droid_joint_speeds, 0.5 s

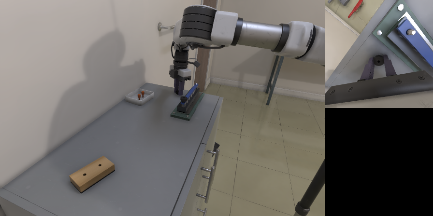R joints -30 97 109 93 84 71 -127, 766 -126 17, 0 1 -100, -92 40 0, 26. Torso joints 641. Base. Camera 322 676 419, 49 -73 -48, -82 -57 3

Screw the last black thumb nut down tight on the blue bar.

[-0.08, 0.28, -0.23, 0.20, -0.25, 0.17, -0.38, 1.00, 0.000, 0.000, 0.000, 0.000]
